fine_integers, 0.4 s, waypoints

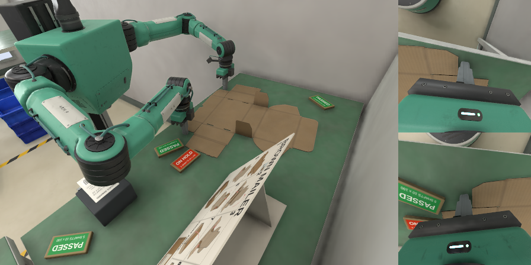R 463 -46 792, 0 -1 -100, 11 99 -1, 0. L 553 359 792, 0 0 -100, 33 94 0, 0. Base. Camera 741 -626 1339, -26 71 -66, 95 29 -7
46293,-4557,79209,1663,31335,-93,0,55346,35891,79239,5264,30950,-35,0,0,0,0

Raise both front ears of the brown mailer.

47075,-1232,79035,1685,31319,-57,40,55545,36555,79252,5252,30955,-50,0,-2,1,-3
